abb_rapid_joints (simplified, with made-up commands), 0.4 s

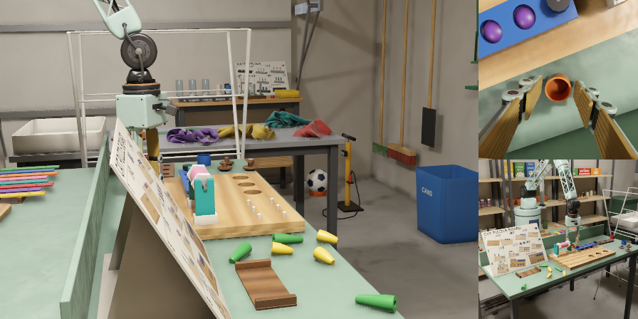R joints 3 51 102 0 26 -153, 814 -36 42, 0 0 -100, -50 -87 0, 58. Torso joints 229. Base. Camera 782 -1412 396, 18 96 -20, 98 -19 -2
MoveAbsJ [2.6,51.0,102.5,-0.1,26.3,-152.6], v10, fine, tool0;
g_MoveTo 58.4;
Set_torso [228.5];
Set_base [0.0,0.0,0.0];

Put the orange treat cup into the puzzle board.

MoveAbsJ [2.6,51.0,102.5,-0.1,26.2,-152.6], v10, fine, tool0;
g_MoveTo 33.6;
